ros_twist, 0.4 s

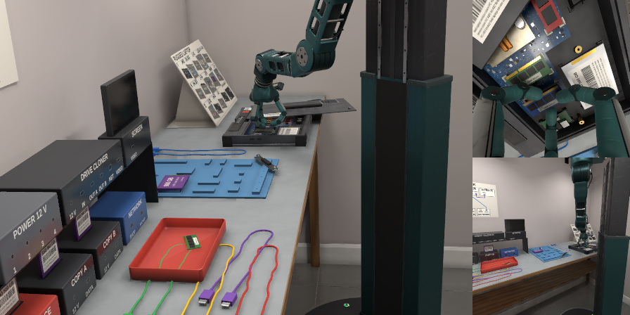R 1 -478 34, -4 4 -100, 28 96 3, 27, tips 0 -24 137, 15 9 135, -20 12 136. Base. Camera 1215 1138 602, -53 -79 -31, -82 57 -6

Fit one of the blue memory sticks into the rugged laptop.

twist: {linear: {x: 0.000, y: 0.000, z: -0.016}, angular: {x: -0.01, y: 0.03, z: -0.02}}
gripper: {position: 0.012}
thumb: {thumb_x: 0.000, thumb_y: 0.000, thumb_z: 0.000}
index: {index_x: 0.000, index_y: 0.000, index_z: 0.000}
middle: {middle_x: 0.000, middle_y: 0.000, middle_z: 0.000}
cmd_vel: {linear: {x: 0.000, y: 0.000}, angular: {z: 0.000}}
